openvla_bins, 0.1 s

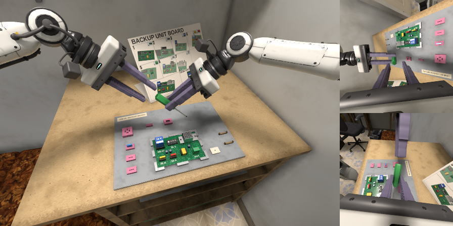R -2 -33 500, -70 53 47, -7 -72 70, 23. L -72 -66 456, 67 40 62, -70 62 35, 43. Base. Head -4 46. Camera 495, 0 -69 -72

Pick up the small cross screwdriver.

128 128 128 128 128 128 0 130 127 128 131 136 134 85 128 128 128 128 128
